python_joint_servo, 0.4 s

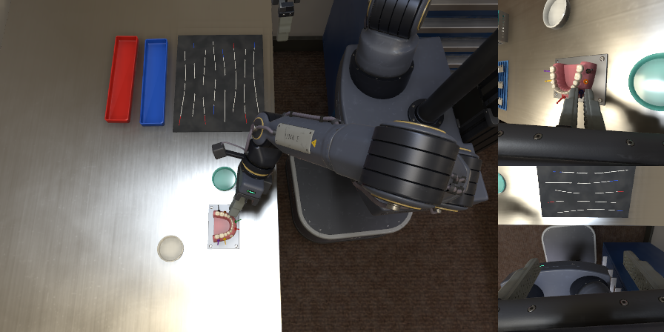R joints -53 7 -23 91 -15 93 30, 355 -131 292, 0 0 -100, 0 -100 0, 110. L joints -17 38 5 116 -84 61 -111, 479 195 39, 42 51 -75, -11 -79 -60, 7. Torso joints 473. Camera 461 345 860, -3 -29 -96, -99 10 0
right.servo_j([-0.924, 0.117, -0.407, 1.589, -0.258, 1.621, 0.525])
right.gripper.move(0.110)
left.servo_j([-0.291, 0.657, 0.094, 2.023, -1.461, 1.058, -1.938])
left.gripper.move(0.007)
torso.move(0.473)

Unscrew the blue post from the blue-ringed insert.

left.servo_j([-0.290, 0.659, 0.093, 2.022, -1.462, 1.058, -1.937])
left.gripper.move(0.000)
